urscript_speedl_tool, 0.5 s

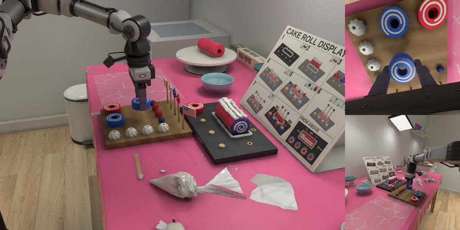R -101 440 938, 1 100 0, -26 0 97, 51. Base. Camera 1280, -1 46 89, 100 1 0

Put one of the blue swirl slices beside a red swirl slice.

speedl(in_tool([-0.182, -0.071, -0.128, 0.00, 0.00, 0.00]), a=5)
rq_move(147)
set_base([0.000, 0.000, 0.000])
